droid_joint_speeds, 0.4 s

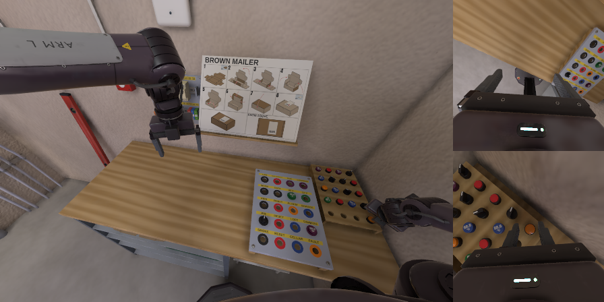R joints 61 104 -107 96 -25 -27 -36, 292 -694 99, 23 -52 -82, -92 -40 0, 40. L joints 131 14 -120 86 -75 41 157, 513 65 400, 0 0 -100, 0 -100 0, 110. Torso joints 872. Base. Camera 136 -19 737, 71 -13 -69, -18 -98 0

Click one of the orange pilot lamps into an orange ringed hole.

[-0.01, -0.03, -0.02, -0.05, 0.03, 0.02, 0.00, 0.64, 0.00, 0.00, 0.00, 0.00, 0.00, 0.00, 0.00, 0.00, 0.000, 0.000, 0.000, 0.000]
